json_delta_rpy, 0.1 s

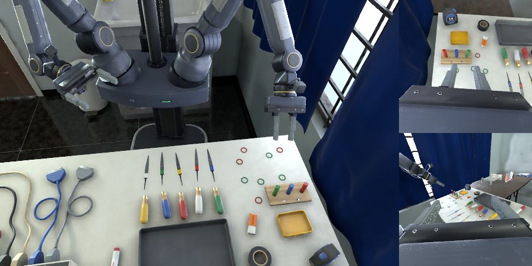R 388 -89 1080, 48 88 -7, 88 -48 -2, 110. L 443 462 968, 70 1 -71, 5 -100 4, 36. Camera 980 223 1616, -64 -2 -77, -4 100 0

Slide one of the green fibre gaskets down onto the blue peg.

{"left": {"position": {"x": 1.9, "y": 4.7, "z": -17.6}, "rotation": {"roll": 0.2, "pitch": 2.7, "yaw": 2.2}}}
